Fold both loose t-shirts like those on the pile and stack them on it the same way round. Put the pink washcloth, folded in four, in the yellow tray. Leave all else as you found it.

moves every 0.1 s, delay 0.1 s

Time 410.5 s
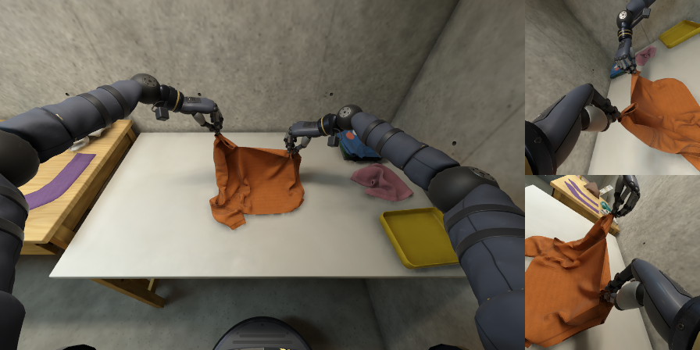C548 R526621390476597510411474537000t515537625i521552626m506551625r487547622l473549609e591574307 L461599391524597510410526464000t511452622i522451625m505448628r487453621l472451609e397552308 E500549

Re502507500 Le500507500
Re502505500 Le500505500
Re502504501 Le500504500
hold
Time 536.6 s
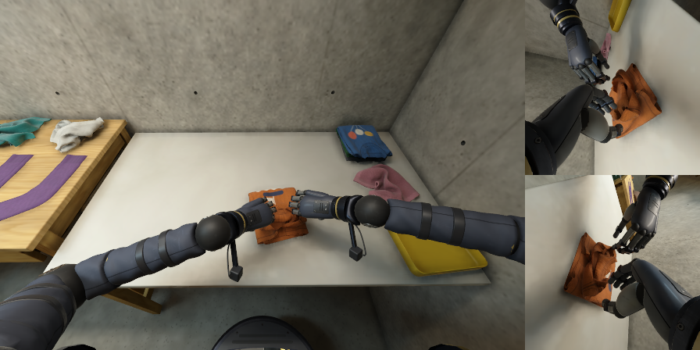C548 R532638338495585552401490507032t515523624i521571626m504570625r488571621l472573610e624571277 L495638332494585552404510473033t515477624i521429625m504429625r487429621l473427609e399609279 E500549

R499490511489499499500e492469524 L496490511489501499500
R499490513489499498500e489472524 L496490513489501499500
R500491516488499498500e487478522 L495491516488501499500
R499491516488499498500e487485519 L495492516489501499500
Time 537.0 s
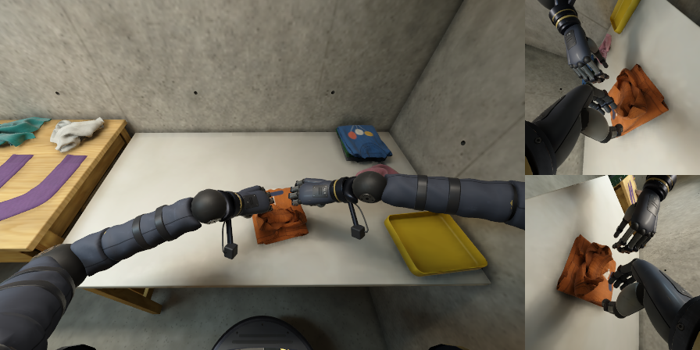C548 R532634344497593537400494507032t515523624i521571626m504570625r488571621l472573610e619559287 L494634337496593537404507473033t515477624i521429625m504429625r487429621l473427609e399603287 E500549

R499494510492500499500e491492512 L498494511493500500500
R499498503e496497505 L500498503497500500500
hold
R500499499
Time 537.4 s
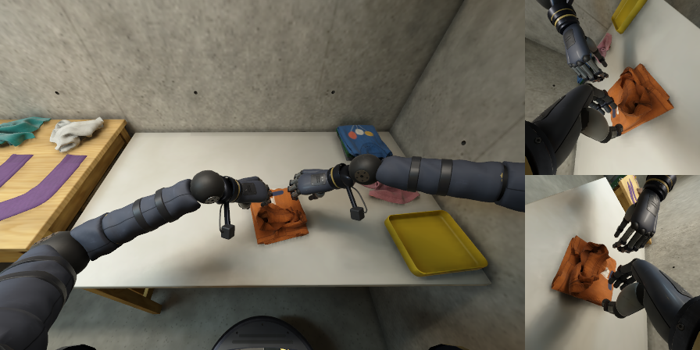C548 R532633346497595531400495507032t515523624i521571626m504570625r488571621l472573610e617557290 L493633340496595531404505473033t515477624i521429625m504429625r487429621l473427609e399600289 E500549

hold
hold
hold
R500500500
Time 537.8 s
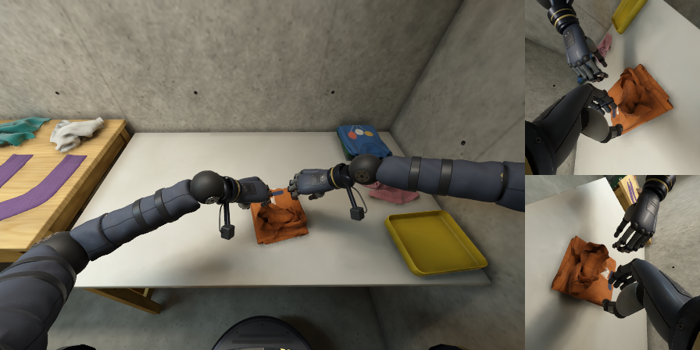C548 R532633346497595531400495507032t515523624i521571626m504570625r488571621l472573610e617557290 L493633339496595531404505473033t515477624i521429625m504429625r487429621l473427609e399600289 E500549

hold
L500501500
hold
L500500500
R497501507499497501500t500503500i500498500m500499500r500499500l500499500 L500500506499501499500t500497500r500501500l500501500
